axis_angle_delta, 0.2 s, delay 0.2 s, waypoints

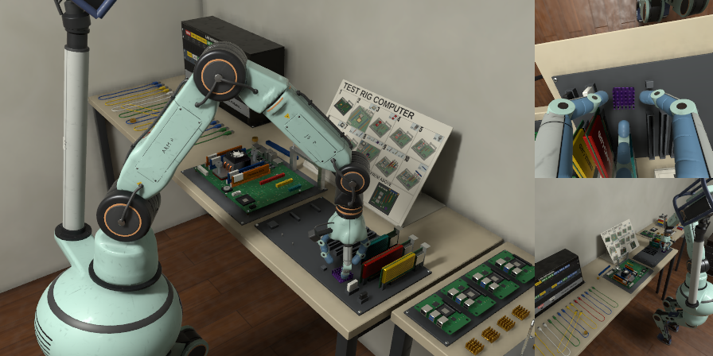R 353 -290 40, 0 0 -100, 62 78 0, 52, tips 0 -34 146, 29 17 146, -29 17 147. Base. Camera -385 -991 891, 50 69 -52, 81 -59 0

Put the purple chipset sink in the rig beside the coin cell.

position: -0.6 -0.1 -0.8; rotation: -0.06 -0.20 -0.98 2.4; gripper: 4.9; thumb: 0.0 0.2 0.0; index: -0.1 0.0 0.0; middle: 0.1 0.0 0.0
base: 0.0 0.0 0.0
